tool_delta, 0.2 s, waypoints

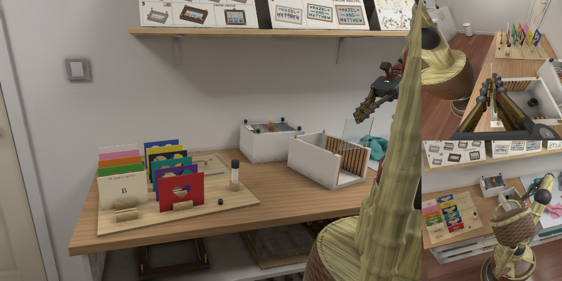R 510 230 921, -71 61 -35, -44 -1 90, 2. Base. Camera 487, 0 32 95, 100 0 0

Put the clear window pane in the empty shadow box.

R495500503500500499498 B500500500
